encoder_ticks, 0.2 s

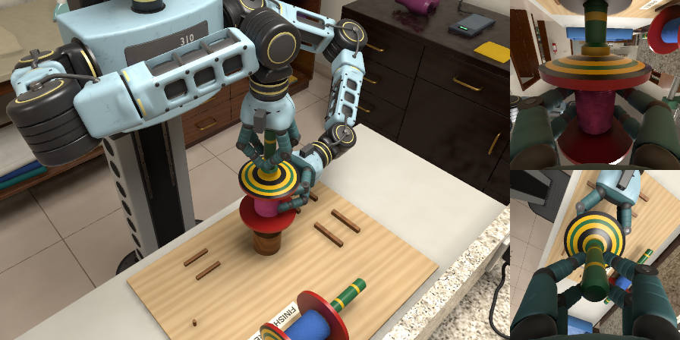R joints 108 19 -84 92 -73 100 -134, 429 -15 283, 0 1 -100, 87 50 0, 16, tips 18 -17 131, 19 16 131, -19 6 128, -19 -6 128. L joints 58 58 -87 111 1 33 -30, 419 8 171, 8 -100 0, 100 8 0, 47, tips 19 32 130, 19 -32 131, -19 -31 131, -19 32 131. Torso joints 688. Base. Camera 831 -404 769, -55 49 -68, 66 75 1
3273,2266,1090,3096,1222,3185,519,16,18,-17,131,19,16,131,-19,6,128,-19,-6,128,2705,2705,1063,3307,2055,2422,1707,47,19,32,130,19,-32,131,-19,-31,131,-19,32,131,688,0,0,2048

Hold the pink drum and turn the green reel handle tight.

3315,2278,1050,3127,1263,3157,981,2,18,-6,127,19,0,125,-19,-1,124,-19,0,124,2707,2705,1063,3309,2055,2420,1709,32,19,12,126,19,1,119,-19,1,119,-19,-1,119,688,0,0,2048
